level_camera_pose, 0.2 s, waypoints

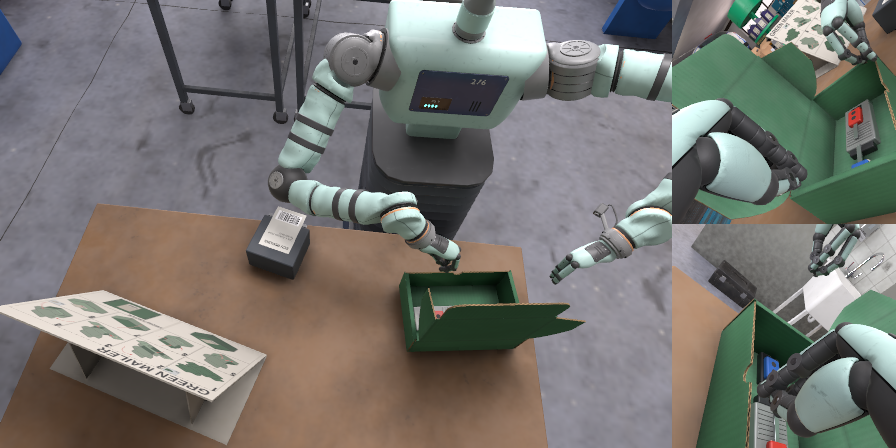R 281 905 444, 17 98 -7, 91 -18 -37, 0, tips 12 41 99, 22 42 106, 3 38 104. L 504 859 401, -34 92 -18, 81 39 43, 0, tips 10 -39 103, 17 -39 104, 4 -43 106. Base. Camera 1023, 4 86 52, 100 -4 0
R570726361517598493591482463000t500500500i500500500m500500500 L626715350466592482581539543000t500500500i500500500m500500500 B500500500

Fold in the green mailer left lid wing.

R571730362513599494591486462000t496496502m500503501 L634714340456588483579547538000t503498499i501502499m500503498
